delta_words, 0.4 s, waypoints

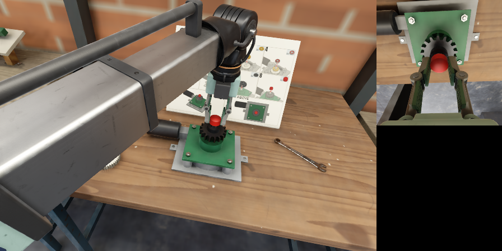R 97 360 429, 0 100 0, 99 0 -16, 29. Base. Camera 512, 4 68 74, 100 -6 0

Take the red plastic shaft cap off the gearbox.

R left 47 up 7 near 20 tipaway 0 close 29 B500500500
